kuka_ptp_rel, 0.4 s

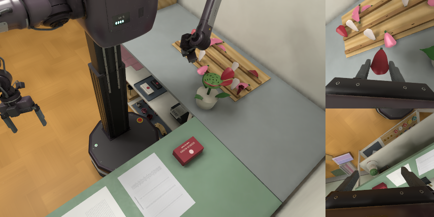R joints -42 102 -81 118 60 -10 105, 69 -450 960, 42 0 -91, 42 89 19, 110. L joints -3 77 -62 120 -76 -60 25, 85 426 919, -21 51 -83, 86 -30 -40, 47. Torso joints 916. Base. Camera 760 -383 1822, -43 41 -81, 60 79 8

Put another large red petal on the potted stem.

L: PTP_REL {A1 4.24, A2 12.18, A3 3.43, A4 8.08, A5 6.72, A6 12.04, A7 -35.68}
L: GRIP(41.5)
